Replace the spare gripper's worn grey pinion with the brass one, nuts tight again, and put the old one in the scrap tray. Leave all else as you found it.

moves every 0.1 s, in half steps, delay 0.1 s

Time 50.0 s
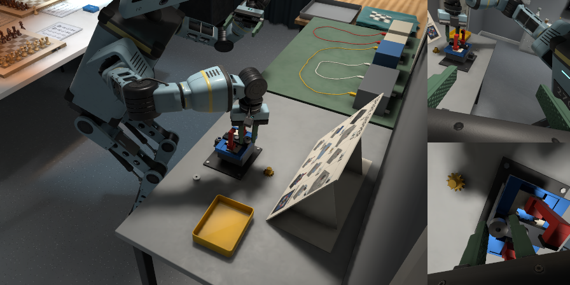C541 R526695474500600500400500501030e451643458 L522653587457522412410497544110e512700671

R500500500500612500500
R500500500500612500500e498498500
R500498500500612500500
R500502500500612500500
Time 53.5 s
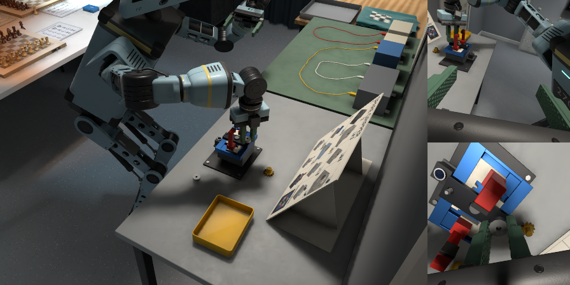C541 R526694474500600500590500544023e450636460 L522653587457522412410497544110e512700671

R498500500500388500500
R498500500500386500500
R498500500500386500500
R498500500500388500500e500512496
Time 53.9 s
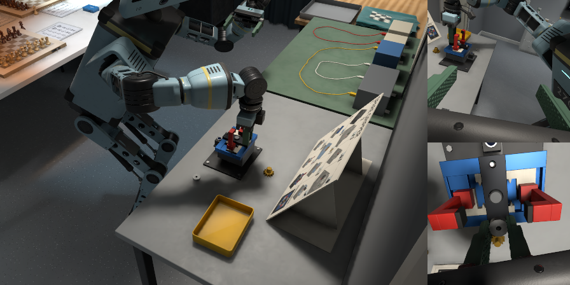C541 R526694474500600500527500596023e451638459 L522653587457522412410497544110e512700671

R498500500500388500500
R498500500500390500500
R498500500500388500500e498510496
R498500500500388500500
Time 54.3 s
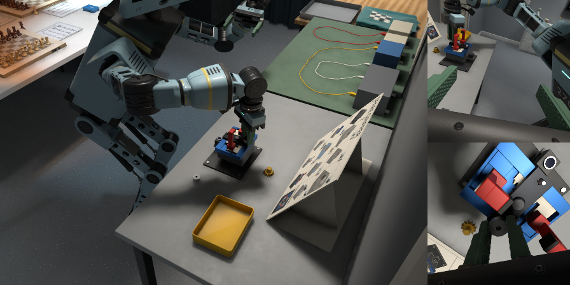C541 R526694474500600500447500585023e451640459 L522653588457522412410497544110e512700671

R498500500500388500500
R498500500500388500500e498512496
R498500500500388500500
R498500500500388500500
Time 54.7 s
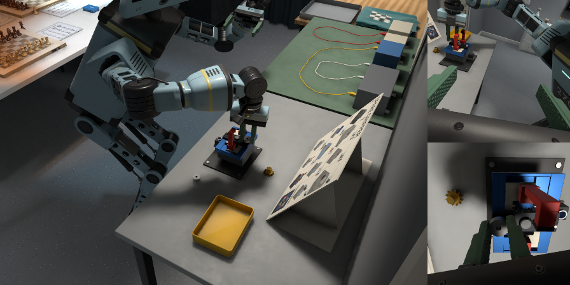C541 R526694474500600500404500527023e451642458 L522653588457522412410497544110e512700671

R498500500500388500500
R498502498500388500500e502508498
R498502498500388500500
R498502500500388500500e500514496
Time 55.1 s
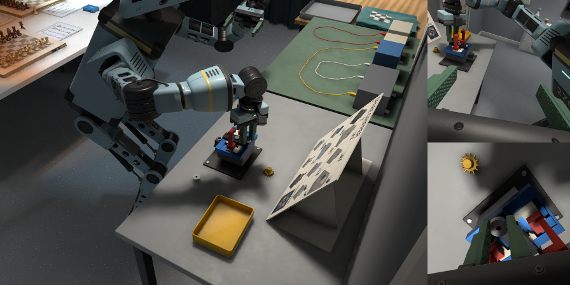C541 R526694474500600500421500438023e451643458 L522653588457522412410497544110e512700671

R498502500500388500500
R498502500500396500500
R498502500500436500500
R498502500500484500514
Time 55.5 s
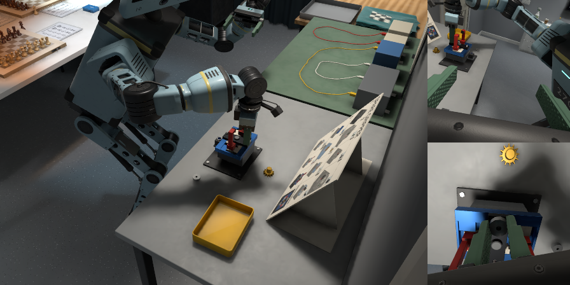C541 R526694474500600500487500401023e451645457 L522653587457522412410497544110e512700671

R498502500500542500507
R498502500500588500500e502500500
R500502500500610500500
R498502500500616500500
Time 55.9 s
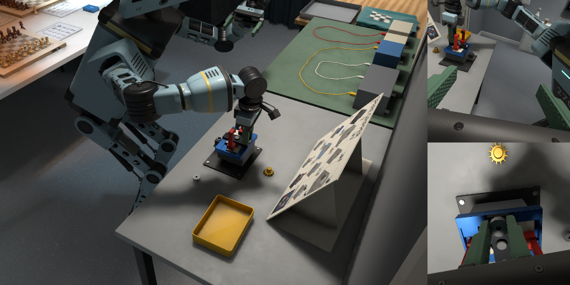C541 R526694474500600500451500413023e451645457 L522653587457522412410497544110e512700671

R500500500500614500500e502494502
R500498500502612500500
R500500500500612500500
R500500500500614500500e500492502
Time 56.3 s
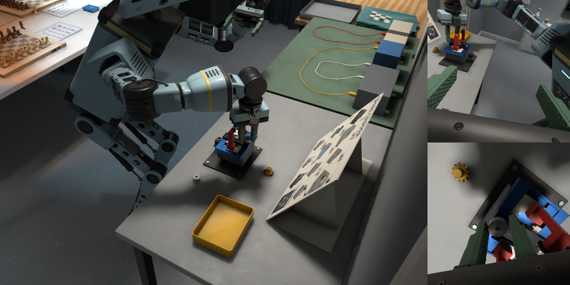C541 R526694474500600500402500480030e451643458 L522653587457522412410497544110e512700671

R500500500500612500500
R500500500500612500500e500500500
R502498500500612500500
R500500500500612500500
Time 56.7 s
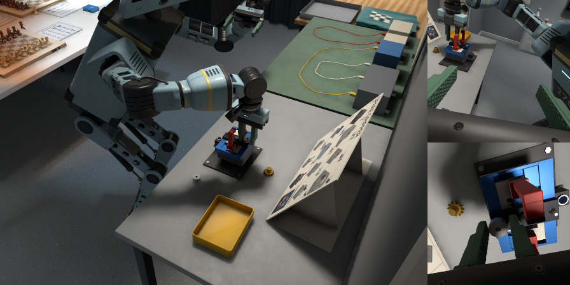C541 R526694474500600500419500559030e451642458 L522653587457522412410497544110e512700671

R500498500500612500500
R500500500500612500500e500494502
R500500500500612500500
R500502500500612500500
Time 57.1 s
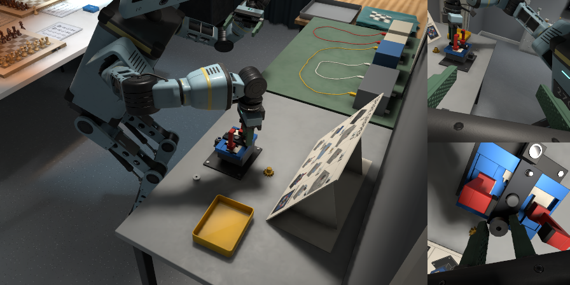C541 R526694474500600500490500599030e451640459 L522653588457522412410497544110e512700671

R500500500500612500500e500492502
R500498500500612500500
R500500500500612500500
R500500500500612500500e504492504
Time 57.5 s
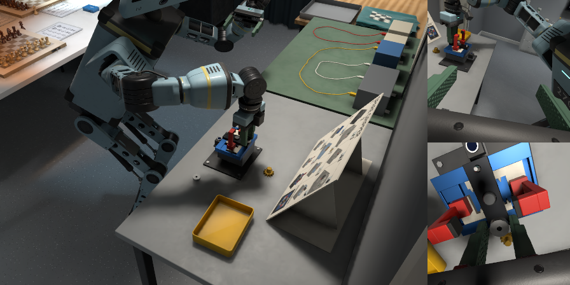C541 R526694474500600500567500574030e450638459 L522653587457522412410497544110e512700671

R500500500500612500500
R500500500500612500500
R500498500500612500500e502490504
R500498500500612500500
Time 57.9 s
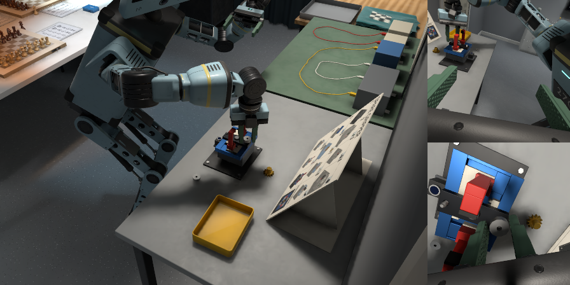C541 R526694474501600500600499500030e450635460 L522653587457522412410497544110e512700671

R500502498500612500500
R500500500500604500500e502488506
R500498502502566500500
R500500500
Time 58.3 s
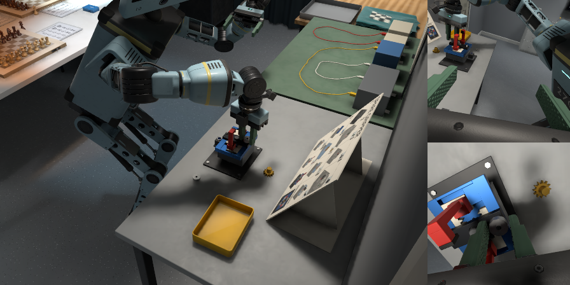C541 R526694474500600500571499430030e450633461 L522653587457522412410497544110e512700671

R500502498500504500500
R500502500500500500488
hold
hold
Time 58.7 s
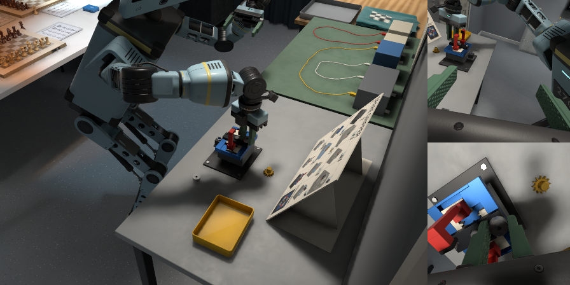C541 R526694474500600500568500427024e450633461 L522653587457522412410497544110e512700671

hold
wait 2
R500500500500454500490
R500500500500406500500e502510496
R500500500500388500500
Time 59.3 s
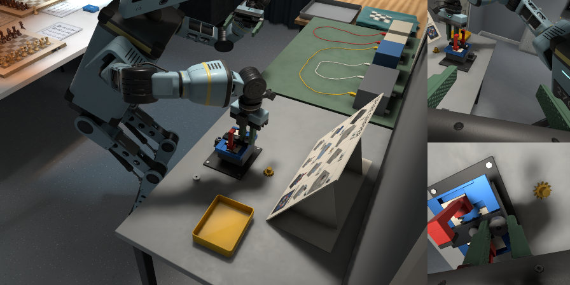C541 R526694474500600500583500445024e450633461 L522653587457522412410497544110e512700671

R500500500500388500500e500516494
R500500500500388500500
R500500500500388500500
R500500502500390500500e498514494
